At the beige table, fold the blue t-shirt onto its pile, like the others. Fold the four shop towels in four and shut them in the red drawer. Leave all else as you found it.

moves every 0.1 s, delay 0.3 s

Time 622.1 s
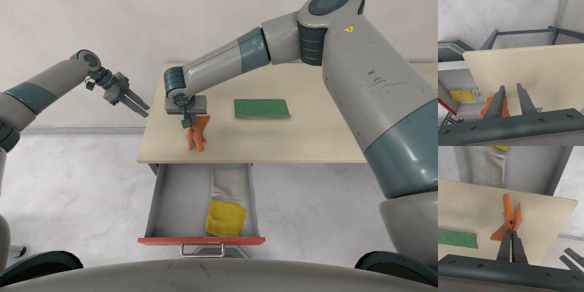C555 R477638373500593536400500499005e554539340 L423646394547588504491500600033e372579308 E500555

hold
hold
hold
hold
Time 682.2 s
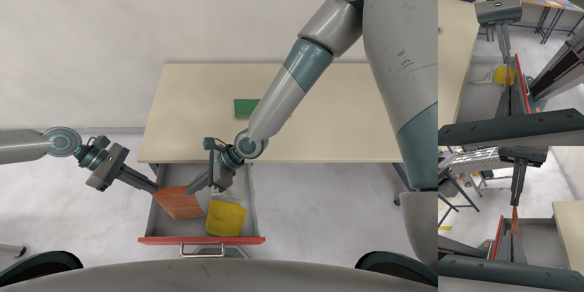C554 R479641303434573482500524597003e565521338 L454639303568571483500476403003e344557272 E500555

R502519526502500500500 L500519526502500500500
R502518526503500500500 L500519526503500500500e511508520
R502519525 L500519526e511508520
R502519525503500500500 L500519526503500501500e511506520
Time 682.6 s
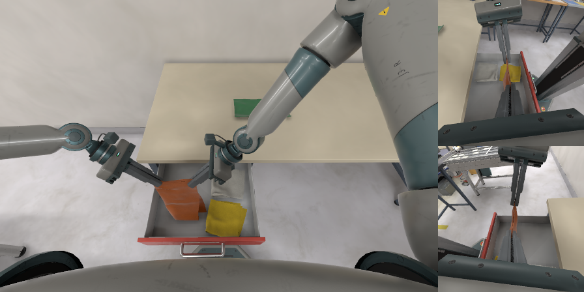C554 R479647311434573483500523597003e570529339 L454645311568572483500478403003e347559278 E500555

R502520525503501500500 L500519525503500501500
R502519525504501500500 L500520525503499501500
R501520525504500500500 L500520524504499501500
R501520524504500500500 L500521524504500501500
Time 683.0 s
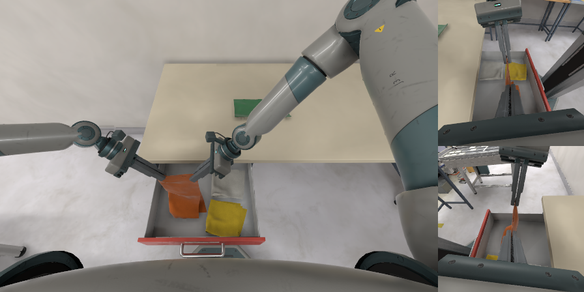C554 R479654319434574484499520598003e574536340 L454652319568572485499480402003e350562284 E500555

R501520524504500500500 L500521524505500501500
R502520524505500500500 L500520525505500501500
R502520525505500500500 L500521525505500500500
R502521524505500500500 L500521524505499500500
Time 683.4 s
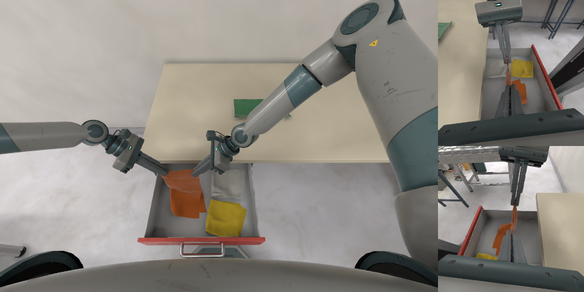C554 R479660327434574487500517599003e576544341 L454658327568572487500483401003e353565288 E500555

R501521524506501500500 L500521524506499500500
R502521524507501500500 L500521524507499501500
R501520523507500500500 L500521523507500501500
R501519521507500500500 L500519522507500501500
